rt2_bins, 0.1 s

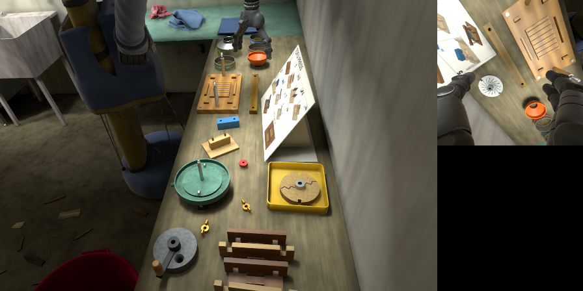R 591 -423 217, 0 -1 -100, -61 79 -1, 143, tips 0 -83 176, 15 82 178, -15 82 178. Base. Camera 257 -1622 796, 8 74 -67, 98 -19 -9

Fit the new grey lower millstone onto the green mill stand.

0 141 135 119 128 128 130 16 128 128 128 128 128 128 128 128 128 128 128 128
